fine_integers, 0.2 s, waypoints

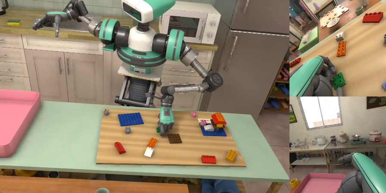R 387 -426 1225, 77 -11 -63, 6 -97 24, 96, tips 15 -12 123, 21 106 124, 4 106 125, -13 107 122, -28 104 102. L 465 220 808, 3 -8 -100, -95 -30 0, 23, tips 16 -20 107, 16 -73 108, 6 -44 74, -10 -40 66, -21 -39 60. Base. Camera 1468 273 1677, -83 -13 -55, -21 97 10
38716,-42609,122490,26625,2383,12375,9600,1494,-1204,12306,2112,10565,12424,394,10633,12532,-1255,10669,12163,-2815,10436,10223,46491,22007,80778,24882,-18322,1060,2285,1645,-2046,10651,1649,-7309,10754,593,-4351,7442,-983,-3992,6598,-2095,-3868,5960,0,0,0

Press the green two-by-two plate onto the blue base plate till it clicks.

38792,-42574,122504,26627,2383,12370,9600,1492,-1200,12307,2112,10562,12425,393,10631,12533,-1256,10666,12164,-2815,10434,10224,46546,22094,80846,24868,-18319,1013,1742,1645,-2367,10688,1749,-6809,10754,613,-4383,7386,-990,-4004,6571,-2069,-3865,5957,0,-2,-1
